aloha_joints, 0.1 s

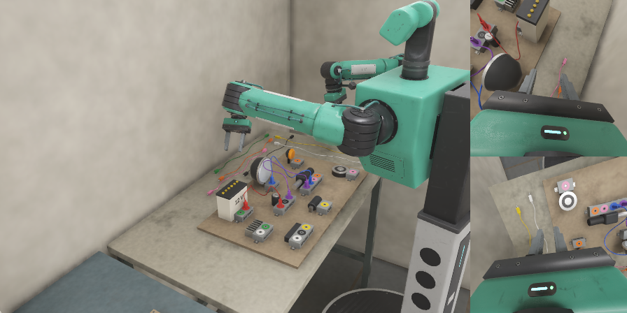R joints 81 49 -79 121 -81 102 -116, 440 -203 1073, -21 -3 -98, -16 99 0, 22. L joints 96 15 -118 66 97 -107 -15, 656 210 1017, -30 56 -77, 88 48 0, 50. Torso joints 712. Base. Camera -471 1164 1740, 68 -58 -46, -67 -74 -6
[1.684, 0.254, -2.058, 1.146, 1.699, -1.871, -0.254, 0.45, 1.421, 0.851, -1.373, 2.120, -1.422, 1.787, -2.018, 0.20, 0.712, 0.000, 0.000, 0.000]

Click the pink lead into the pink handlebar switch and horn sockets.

[1.679, 0.236, -2.132, 1.124, 1.612, -1.884, -0.402, 0.45, 1.421, 0.850, -1.373, 2.120, -1.423, 1.788, -2.017, 0.20, 0.712, 0.000, 0.000, 0.000]
